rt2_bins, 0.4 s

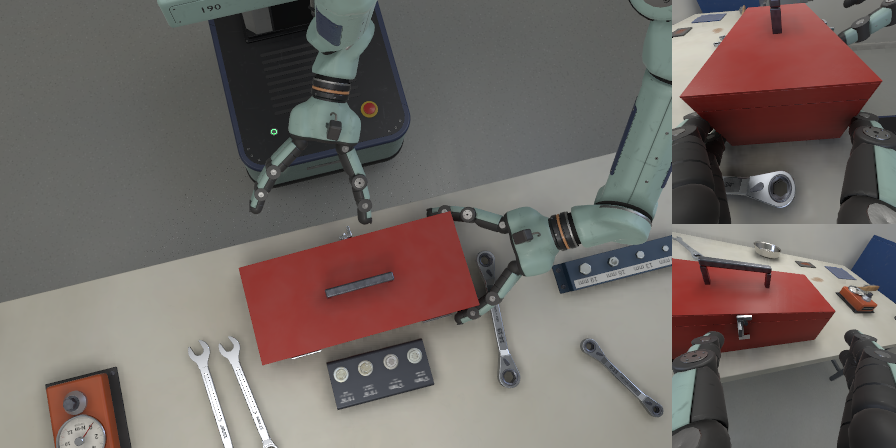R 525 -96 102, 80 -37 -47, -32 -93 18, 152, tips 0 -92 177, 15 90 178, -15 90 178. L 668 117 37, 0 -87 -50, -100 0 0, 152, tips 0 91 176, 15 -94 175, -15 -89 178. Camera 732 -116 1056, -17 5 -98, 24 97 1

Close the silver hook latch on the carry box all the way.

0 124 127 153 136 141 131 0 128 128 128 128 128 128 128 128 128 128 128 128 128 128 128 0 128 151 122 128 114 123 128 106 122
